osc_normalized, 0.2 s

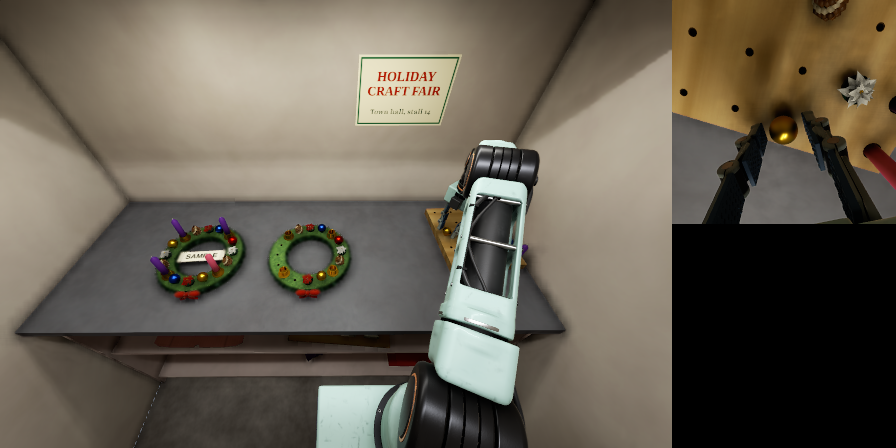R 621 -284 60, 0 0 -100, -80 -59 0, 46. Base. Camera 1 135 726, 70 0 -72, -1 -100 0

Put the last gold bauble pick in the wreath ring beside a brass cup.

[-0.001, 0.001, -0.011, 0.000, 0.000, 0.000, 0.34, 0.000, 0.000, 0.000]
